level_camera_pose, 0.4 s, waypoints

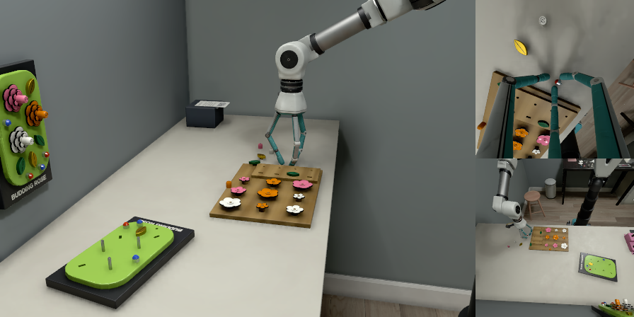R 142 468 1232, 0 100 0, 96 0 -30, 25, tips 0 -19 199, 16 9 200, -16 9 200. Base. Camera 1260, 0 35 94, 100 1 0
R535617558500600500596500470025t500500500i500500500m500500500 B500500500

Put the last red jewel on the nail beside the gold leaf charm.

R535617558500600500596500470014t500505500i495497500m505498500
